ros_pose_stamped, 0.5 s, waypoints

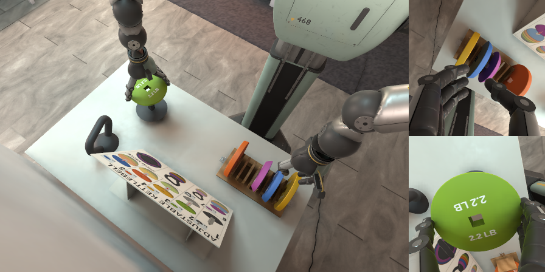R 336 -470 172, 0 2 -100, -88 48 1, 126, tips 0 -79 143, 23 73 147, 0 77 145, -23 74 147. L 450 92 245, -1 0 -100, 33 -94 -1, 25, tips 0 22 145, 23 -21 147, 0 -21 147, -23 -21 147. Base. Camera 761 -92 899, -42 -13 -90, -41 91 6
right_pose: {position: {x: 0.3356, y: -0.4696, z: 0.1718}, orientation: {x: -0.509, y: 0.861, z: 0.009, w: 0.003}}
right_gripper: {position: 0.1261}
right_thumb: {thumb_x: 0.0000, thumb_y: -0.0786, thumb_z: 0.1433}
right_index: {index_x: 0.0230, index_y: 0.0733, index_z: 0.1465}
right_middle: {middle_x: 0.0000, middle_y: 0.0772, middle_z: 0.1451}
right_ring: {ring_x: -0.0230, ring_y: 0.0738, ring_z: 0.1465}
left_pose: {position: {x: 0.4501, y: 0.0924, z: 0.2448}, orientation: {x: -0.986, y: -0.167, z: 0.003, w: 0.003}}
left_gripper: {position: 0.0254}
left_thumb: {thumb_x: 0.0000, thumb_y: 0.0218, thumb_z: 0.1446}
left_index: {index_x: 0.0230, index_y: -0.0212, index_z: 0.1468}
left_middle: {middle_x: 0.0000, middle_y: -0.0213, middle_z: 0.1467}
left_ring: {ring_x: -0.0230, ring_y: -0.0207, ring_z: 0.1467}
base: {forward: 0.0000, left: 0.0000, turn_left: 0.000}

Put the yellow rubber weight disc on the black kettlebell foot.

right_pose: {position: {x: 0.3340, y: -0.4759, z: 0.1591}, orientation: {x: -0.509, y: 0.861, z: 0.000, w: -0.008}}
right_gripper: {position: 0.1233}
right_thumb: {thumb_x: 0.0000, thumb_y: -0.0361, thumb_z: 0.1517}
right_index: {index_x: 0.0230, index_y: 0.0520, index_z: 0.1520}
right_middle: {middle_x: 0.0000, middle_y: 0.0527, middle_z: 0.1523}
right_ring: {ring_x: -0.0230, ring_y: 0.0520, ring_z: 0.1516}
left_pose: {position: {x: 0.4480, y: 0.1323, z: 0.2116}, orientation: {x: -0.996, y: 0.086, z: 0.001, w: 0.004}}
left_gripper: {position: 0.0259}
left_thumb: {thumb_x: 0.0000, thumb_y: 0.0217, thumb_z: 0.1448}
left_index: {index_x: 0.0230, index_y: -0.0213, index_z: 0.1468}
left_middle: {middle_x: 0.0000, middle_y: -0.0209, middle_z: 0.1466}
left_ring: {ring_x: -0.0230, ring_y: -0.0206, ring_z: 0.1466}
base: {forward: 0.0000, left: -0.0001, turn_left: 0.000}
